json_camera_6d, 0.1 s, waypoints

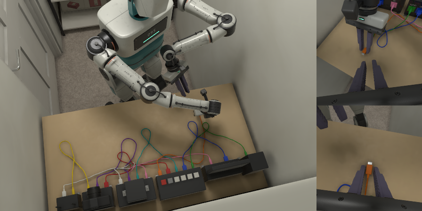R 224 28 1533, -12 7 99, 97 -20 13, 25. L 141 -68 1453, 38 67 63, -68 67 -31, 18. Base. Camera 2255, 5 -37 -93
{"right": {"position": [0.224, 0.028, 1.533], "rotation": [-0.205, -0.978, 0.043, 0.972, -0.198, 0.130], "gripper": 0.025}, "left": {"position": [0.141, -0.068, 1.453], "rotation": [0.629, 0.316, -0.710, -0.679, 0.667, -0.306], "gripper": 0.018}, "base": [0.000, 0.000, 0.000]}

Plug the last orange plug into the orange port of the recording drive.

{"right": {"position": [0.224, 0.028, 1.533], "rotation": [-0.205, -0.978, 0.044, 0.972, -0.198, 0.129], "gripper": 0.000}, "left": {"position": [0.141, -0.068, 1.453], "rotation": [0.631, 0.316, -0.708, -0.677, 0.669, -0.305], "gripper": 0.018}, "base": [0.000, 0.000, 0.000]}
